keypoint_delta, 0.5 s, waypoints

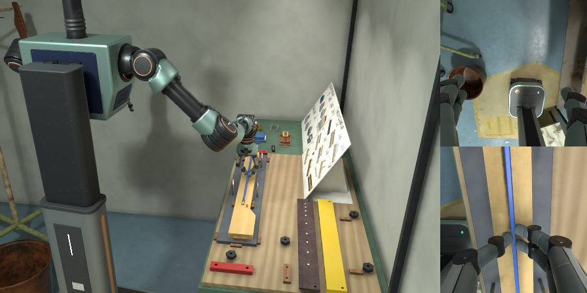R 117 858 1576, 6 100 6, 98 -5 -17, 0, tips 0 -9 145, 12 8 146, -12 8 146. L -510 693 1942, 0 100 0, 97 0 -25, 126, tips 0 75 145, 12 -74 147, -12 -74 147. Base. Camera 936, 0 42 91, 100 0 0

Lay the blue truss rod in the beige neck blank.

R501509500t500520489i500483491m500484492 L500500500 B500500500
